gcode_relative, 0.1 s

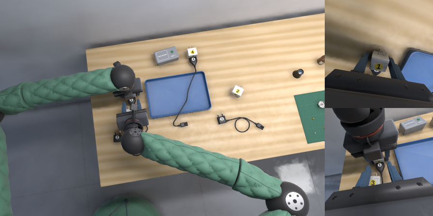R 693 213 71, 62 46 -64, 60 -80 1, 45. L 738 249 16, 0 0 -100, 60 -80 0, 54. Camera 544 4 1042, 19 9 -98, 44 -90 0

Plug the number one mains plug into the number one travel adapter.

T1 G91 G1 X-0.5 Y-0.7 Z0.6
T2 G91 G1 X0.3 Y-0.2 Z1.0
